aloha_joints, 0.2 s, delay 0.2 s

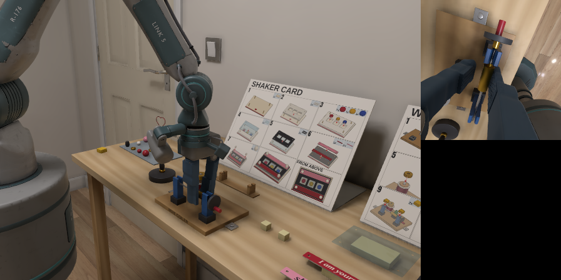R joints 26 28 122 0 30 -134, 437 -196 858, 0 0 -100, -95 -31 0, 26. Torso joints 148. Base. Camera 177 -872 1245, 38 87 -32, 92 -40 2
[0.448, 0.494, 2.124, -0.001, 0.519, -2.333, 0.29, 0.148, 0.000, 0.000, 0.000]

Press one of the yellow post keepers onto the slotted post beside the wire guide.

[0.444, 0.407, 2.121, 0.008, 0.606, -2.332, 0.39, 0.148, 0.000, 0.000, 0.000]
